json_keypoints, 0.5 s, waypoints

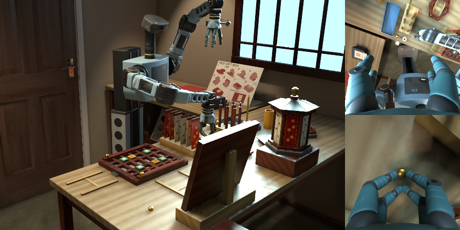R 443 -52 15, 0 0 -100, 98 19 0, 13, tips 19 -16 130, 19 13 130, -19 6 131, -19 -6 131. L 396 115 503, 0 0 -100, 0 -100 0, 112, tips 19 66 131, 19 -66 131, -19 -66 131, -19 66 131. Base. Camera 1138 -1913 765, -42 86 -30, 90 44 2
{"right": {"points": [442.9, -52.5, 135.4, 427.3, -55.0, 15.4, 459.3, -49.0, 15.5], "thumb": [18.6, -15.6, 130.0], "index": [18.6, 13.1, 130.3], "middle": [-18.6, 5.6, 131.0], "ring": [-18.6, -5.6, 130.8]}, "left": {"points": [396.0, 114.7, 623.2, 395.8, 48.9, 503.2, 395.9, 180.6, 503.2], "thumb": [18.6, 66.1, 131.0], "index": [18.6, -66.1, 131.0], "middle": [-18.6, -66.1, 131.0], "ring": [-18.6, 66.1, 131.0]}, "base": [0.0, 0.0, 0.000]}

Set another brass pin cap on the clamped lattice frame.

{"right": {"points": [430.0, -87.2, 313.4, 420.5, -88.5, 193.4, 440.2, -84.8, 193.4], "thumb": [18.6, -9.2, 128.3], "index": [18.6, 1.4, 125.4], "middle": [-18.6, -7.4, 124.6], "ring": [-18.6, 7.4, 124.7]}, "base": [0.1, 0.0, 0.000]}
